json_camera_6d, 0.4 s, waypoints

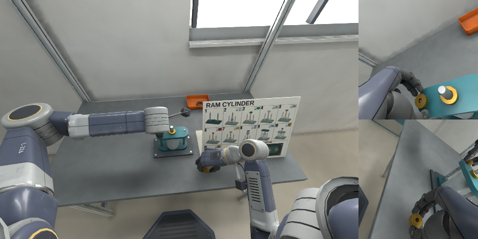R 118 217 596, 0 64 77, -97 -19 16, 20, tips 14 29 124, 23 64 125, 6 64 125, -10 43 56, -22 42 51. L -89 51 603, 1 64 77, 38 71 -60, 33, tips 15 -23 124, 23 -71 125, 6 -71 126, -10 -40 66, -21 -39 59. Base. Head -5 50. Camera 648, 0 -64 -77
{"right": {"position": [0.118, 0.217, 0.596], "rotation": [-0.252, 0.744, -0.619, -0.968, -0.193, 0.161], "gripper": 0.020, "thumb": [0.014, 0.029, 0.124], "index": [0.023, 0.064, 0.125], "middle": [0.006, 0.064, 0.125], "ring": [-0.010, 0.043, 0.056], "little": [-0.022, 0.042, 0.051]}, "left": {"position": [-0.089, 0.051, 0.603], "rotation": [0.923, -0.303, 0.237, 0.385, 0.705, -0.596], "gripper": 0.033, "thumb": [0.015, -0.023, 0.124], "index": [0.023, -0.071, 0.125], "middle": [0.006, -0.071, 0.126], "ring": [-0.010, -0.040, 0.066], "little": [-0.021, -0.039, 0.059]}, "base": [0.000, 0.000, 0.000], "head": [-0.086, 0.872]}

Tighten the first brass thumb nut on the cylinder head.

{"right": {"position": [0.119, 0.217, 0.596], "rotation": [-0.252, 0.744, -0.619, -0.968, -0.194, 0.161], "gripper": 0.005, "thumb": [0.015, 0.045, 0.119], "index": [0.022, 0.055, 0.123], "middle": [0.006, 0.057, 0.123], "ring": [-0.010, 0.043, 0.055], "little": [-0.021, 0.042, 0.051]}, "left": {"position": [-0.088, 0.052, 0.603], "rotation": [0.254, -0.739, 0.623, 0.967, 0.192, -0.166], "gripper": 0.024, "thumb": [0.016, -0.031, 0.123], "index": [0.023, -0.068, 0.125], "middle": [0.006, -0.066, 0.125], "ring": [-0.010, -0.040, 0.065], "little": [-0.021, -0.039, 0.058]}, "base": [0.000, 0.000, 0.000], "head": [-0.085, 0.871]}
